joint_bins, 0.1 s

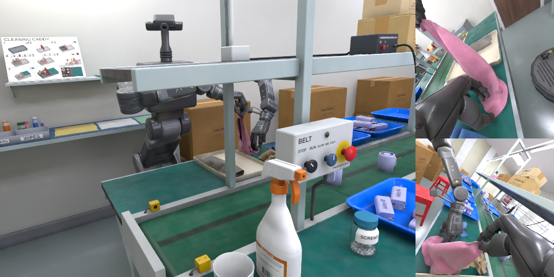R joints 84 18 -81 101 64 -37 19, 458 162 217, 14 40 -91, 31 85 42, 0, tips 15 39 126, 25 50 126, 7 50 126, -10 43 56, -22 42 51. L joints 98 70 -124 104 -60 32 120, 411 294 15, 1 0 -100, -38 93 0, 34, tips 15 -18 125, 24 -67 126, 6 -66 125, -10 -40 66, -22 -40 59. Torso joints 246. Base. Camera 1482 -620 461, -83 49 -27, 51 86 -5

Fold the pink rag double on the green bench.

128 128 128 128 128 128 128 0 128 128 128 128 128 128 128 128 128 128 128 128 128 128 128 128 128 128 128 128 128 128 73 128 128 128 128 130 128 128 129 128 128 128 128 128 128 128 128 128 128 128
